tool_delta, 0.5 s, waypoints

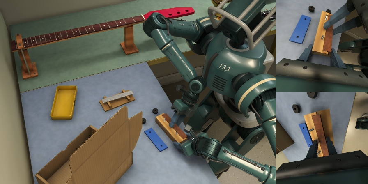R 154 1073 854, -40 88 -26, 74 47 47, 28. L 182 1093 782, -37 66 65, 84 -6 54, 58. Base. Camera 1116, 0 72 70, 100 1 0

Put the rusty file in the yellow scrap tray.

R500492491500500500500 L498500502501499501497 B500500500
